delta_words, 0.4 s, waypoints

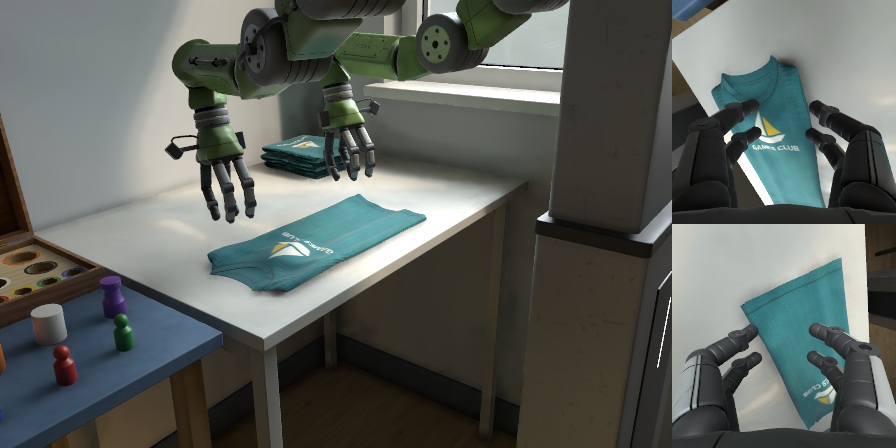R 24 362 1246, 15 97 -19, 48 -24 -84, 56, tips 19 -36 147, 18 36 146, -18 36 146, -18 -36 146. L -194 364 1024, 16 97 -19, -51 25 82, 55, tips 19 35 147, 18 -35 147, -18 -36 147, -18 35 146. Base. Camera 455, -1 36 93, 100 3 0

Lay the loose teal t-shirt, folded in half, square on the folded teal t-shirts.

R up 13 near 90 tipaway 5 cw 26 close 1i500500500m500501500r500500500 L right 47 up 15 away 45 tipaway 6 cw 27 open 1t500501500i500500500m500499500r500500500 B500500500
